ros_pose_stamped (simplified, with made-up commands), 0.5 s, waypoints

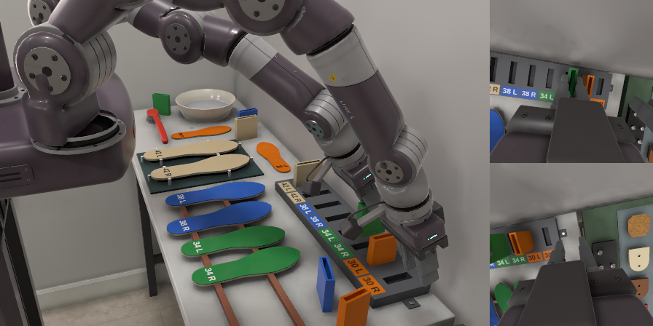R 534 -394 105, 34 -1 -94, 0 -100 1, 30. L 554 -223 120, 51 0 -86, 0 -100 0, 15. Base. Camera 75 -867 598, 30 84 -46, 94 -33 0
right_pose: {position: {x: 0.5343, y: -0.3941, z: 0.1050}, orientation: {x: 0.985, y: 0.002, z: 0.175, w: 0.004}}
right_gripper: {position: 0.0300}
left_pose: {position: {x: 0.5542, y: -0.2233, z: 0.1198}, orientation: {x: -0.965, y: -0.002, z: -0.262, w: 0.001}}
left_gripper: {position: 0.0150}
base: {forward: 0.0000, left: 0.0000, turn_left: 0.000}

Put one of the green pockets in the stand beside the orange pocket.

right_pose: {position: {x: 0.5053, y: -0.3737, z: 0.1033}, orientation: {x: 0.976, y: 0.158, z: 0.151, w: -0.017}}
right_gripper: {position: 0.0390}
left_pose: {position: {x: 0.5545, y: -0.2195, z: 0.1008}, orientation: {x: -0.965, y: -0.002, z: -0.262, w: 0.001}}
left_gripper: {position: 0.0112}
